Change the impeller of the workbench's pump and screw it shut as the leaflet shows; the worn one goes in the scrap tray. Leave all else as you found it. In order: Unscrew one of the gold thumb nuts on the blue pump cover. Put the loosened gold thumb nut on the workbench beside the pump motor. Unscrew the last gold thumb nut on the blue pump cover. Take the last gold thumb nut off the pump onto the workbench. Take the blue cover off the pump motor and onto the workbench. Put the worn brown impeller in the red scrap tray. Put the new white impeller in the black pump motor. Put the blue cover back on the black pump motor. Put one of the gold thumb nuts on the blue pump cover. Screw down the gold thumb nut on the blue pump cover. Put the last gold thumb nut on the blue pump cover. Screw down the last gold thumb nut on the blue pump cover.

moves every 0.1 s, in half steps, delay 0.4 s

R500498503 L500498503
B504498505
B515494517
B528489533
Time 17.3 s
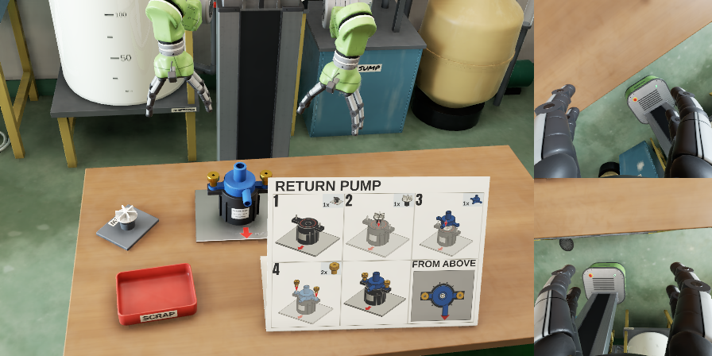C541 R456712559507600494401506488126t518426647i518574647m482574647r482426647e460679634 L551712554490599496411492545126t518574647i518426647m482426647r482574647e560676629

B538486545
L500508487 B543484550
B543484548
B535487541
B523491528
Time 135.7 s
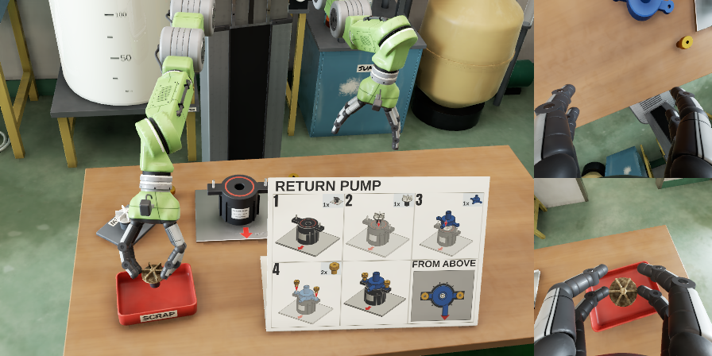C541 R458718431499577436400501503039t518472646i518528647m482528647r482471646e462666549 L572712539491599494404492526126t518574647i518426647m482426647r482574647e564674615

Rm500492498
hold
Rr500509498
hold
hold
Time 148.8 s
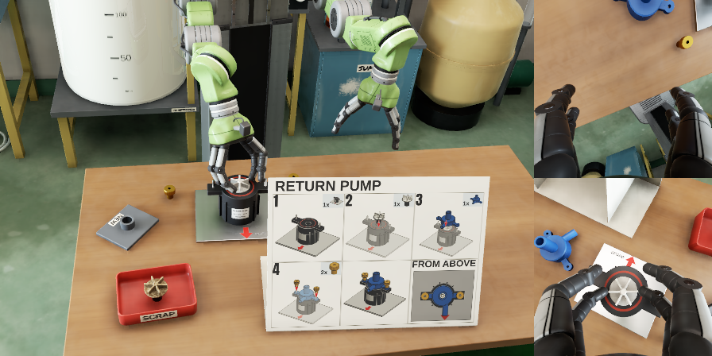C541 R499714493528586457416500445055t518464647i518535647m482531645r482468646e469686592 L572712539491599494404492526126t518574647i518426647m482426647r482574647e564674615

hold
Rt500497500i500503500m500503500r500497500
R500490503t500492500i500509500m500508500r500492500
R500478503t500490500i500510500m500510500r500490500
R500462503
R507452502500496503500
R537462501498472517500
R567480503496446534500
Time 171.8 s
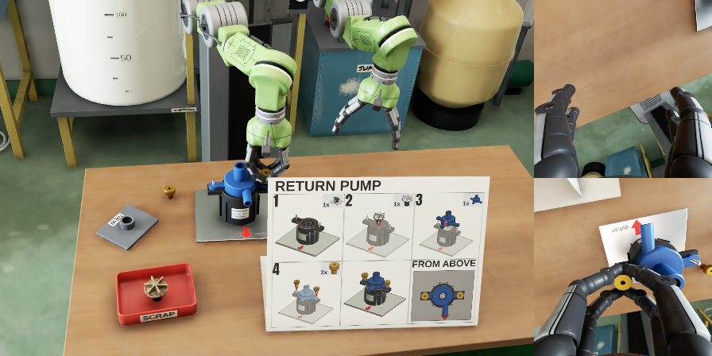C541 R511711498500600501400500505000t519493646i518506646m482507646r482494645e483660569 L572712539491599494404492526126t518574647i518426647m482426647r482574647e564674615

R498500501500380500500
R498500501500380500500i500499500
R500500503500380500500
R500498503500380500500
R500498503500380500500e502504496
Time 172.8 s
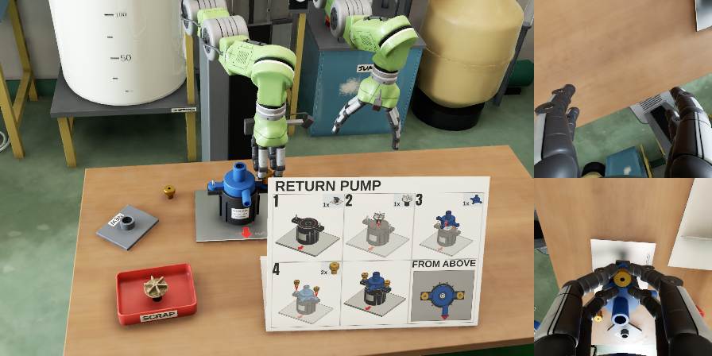C541 R511709497500600500530500405011t519486647i518514647m482514646r482486646e484667567 L572712539491599494404492526126t518574647i518426647m482426647r482574647e564674615

R500498503500380500500e502500496
R498498501500380500500e502498496
R498498501500378500500e500498497
R500498503500380500500e502500499
R500498503500380500500e503500497
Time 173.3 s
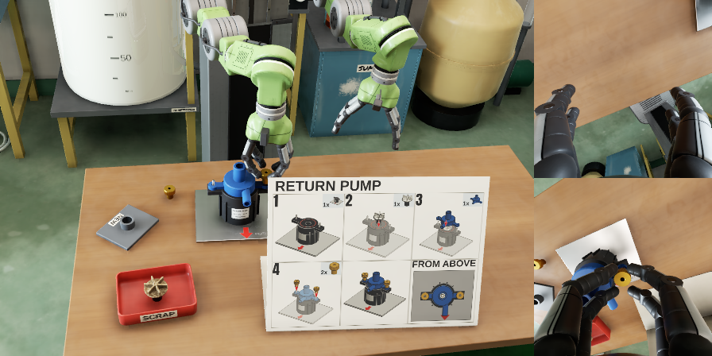C541 R512709498500600500600500497011t519486647i518514647m482514646r482486646e484668567 L572712539491599494404492526126t518574647i518426647m482426647r482574647e564674615

R500498503500380500500e503500497
R500498503500380500500e502500499
R500498503499380498500e500500500
R500504503499380498500e500504500
R500510503498380501500
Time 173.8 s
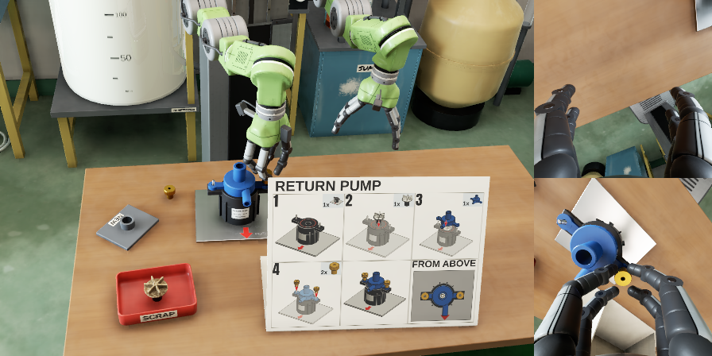C541 R511709497500600500545500589011t519486647i518514647m482514646r482486646e484667567 L572712539491599494404492526126t518574647i518426647m482426647r482574647e564674615

R500510503498380501500
R500506503500388500500
R498504501500430500500
R498500501500474500500
hold
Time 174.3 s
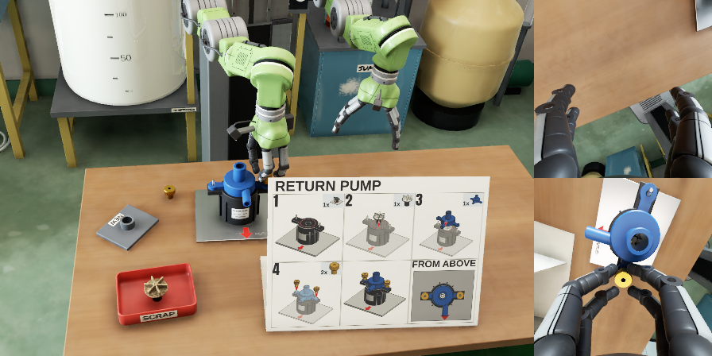C541 R511710498500600500439500580011t519486647i518514647m482514646r482486646e485670566 L572712539491599494404492526126t518574647i518426647m482426647r482574647e564674615

Ri500501500
hold
hold
Rt500505500i500496500m500496500r500504500
hold
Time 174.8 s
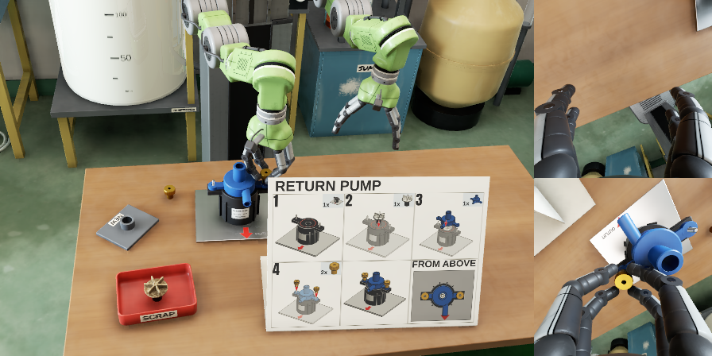C541 R512711498500600500412499547010t519486647i518513646m482514646r482486646e485672566 L572712539491599494404492526126t518574647i518426647m482426647r482574647e564674615

Rt500505500m500496500
Rt500505500i500496500m500495500r500504500
Rt500505500i500496500m500495500r500504500
Ri500496500m500501500r500504500
R500498503500528500500i500496500m500501500r500505500
R500498503500576500500t500504498i500495498m500494498r500504498
R500500503500608500500t500508496i500489495m500486495r500509495
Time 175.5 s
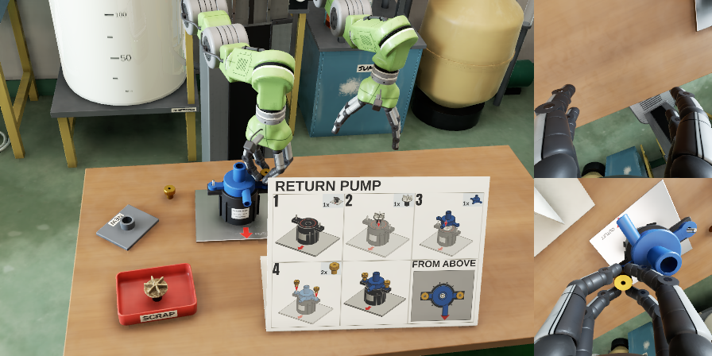C541 R511711497500600500412500547000t519493647i518508646m482510647r482490646e485672566 L572712539491599494404492526126t518574647i518426647m482426647r482574647e564674615

R500498503500618500500t500513493i500483491m500480491r500515492
R500498503500620500500
R500498503498620501500
R500496503498620501500
R500496503500620500500
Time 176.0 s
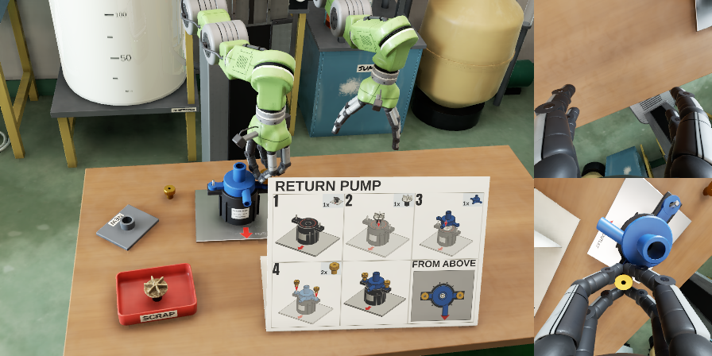C541 R511711497500600501443499582000t519494647i518506647m482507646r482494646e484669567 L572712539491599494404492526126t518574647i518426647m482426647r482574647e564674615

R500498503499620498500e500484500
R500498503500620500500t499511495e502494499
R500496503500620500500
R501498502500620500500e502494496
R501498502500620500500e502504496
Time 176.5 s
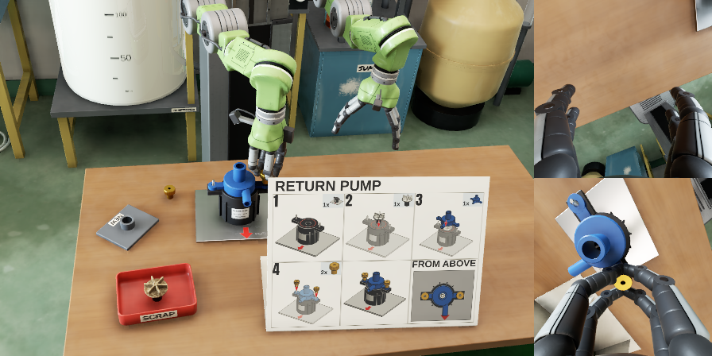C541 R511711498500600500550500587000t519496646i518505646m482506646r482494646e484663568 L572712539491599494404492526126t518574647i518426647m482426647r482574647e564674615

R500496503500620500500e502502496
R500498503500620500500e500498497
R500498503500622500500e502500496
R500498503500620500500e502500496
R500498503500620500500e500498497
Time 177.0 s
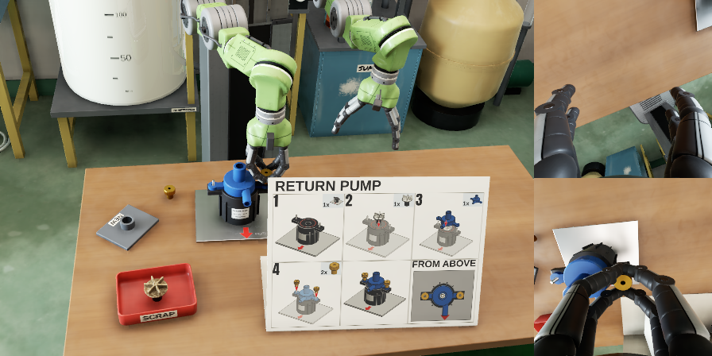C541 R511711498500600500598500482000t519496646i518505646m482506646r482494646e484662569 L572712539491599494404492526126t518574647i518426647m482426647r482574647e564674615

R500498503500622500500e500500497
R500498503498620501500e500502497
R501498502498620501500e500498497
R500498503500620500500e500498497
R500498503499620498500e500502497
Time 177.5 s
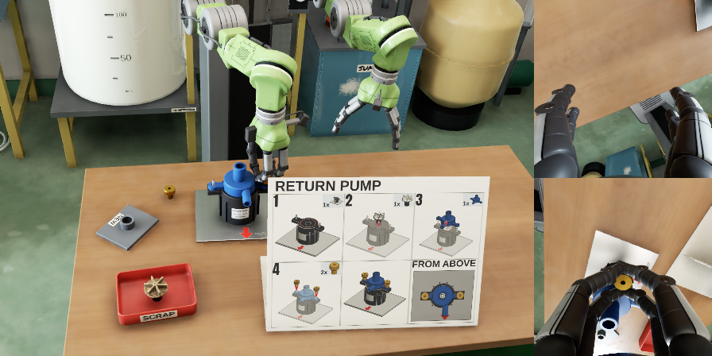C541 R511711498500600500526501403000t519496647i518506646m482506646r482494646e484661569 L572712539491599494404492526126t518574647i518426647m482426647r482574647e564674615

R500498503500620500500e500502497
R500498503500620500500e502498496
R500498503500620500500e500496497
R500498503498594501500e502498496
R500498503500546500500
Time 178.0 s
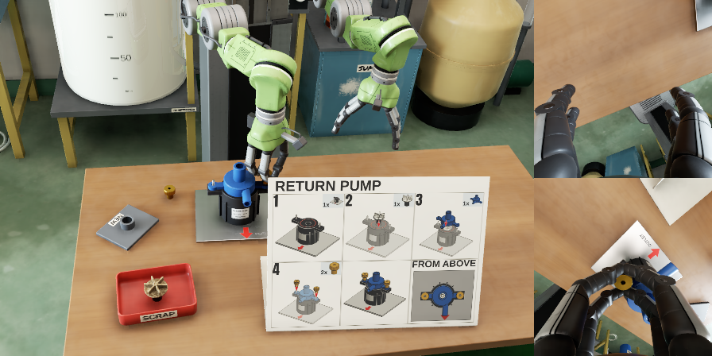C541 R511712498500600500425500434000t519496647i518506646m482506646r482495646e484662569 L572712539491599494404492526126t518574647i518426647m482426647r482574647e564674615

R500498503500512500500
Rt499510495i500486493m500486493r500512494
Rt499508496i500488495m500489495r500510496
R500496503t499507496i500490495m500491495r500508496
Rt499500498i500497497m500497498r500502498
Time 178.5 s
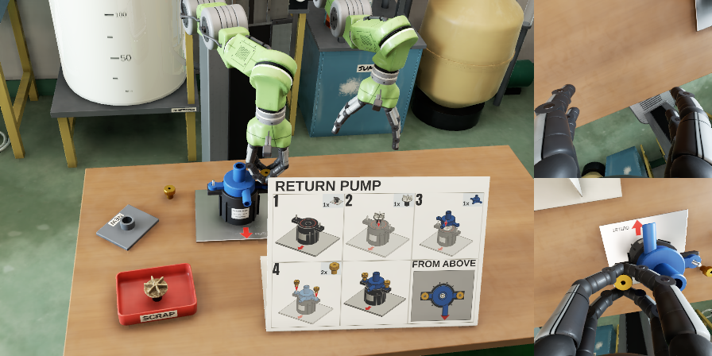C541 R511712498500600500400500505000t519496647i518506646m482506646r482495646e483661569 L572712539491599494404492526126t518574647i518426647m482426647r482574647e564674615

R500492503t499494500i500505500m500505500r500495500
R500488503t500492500i500507500m500507500r500492501
R500486503500474500500t500493501i500508501m500507501
R500488503500426500500t500495500i500506501m500506501r500494501
R498492501500392500500t500498500i500502500m500503500r500498500
R500496503500380500500m500501500
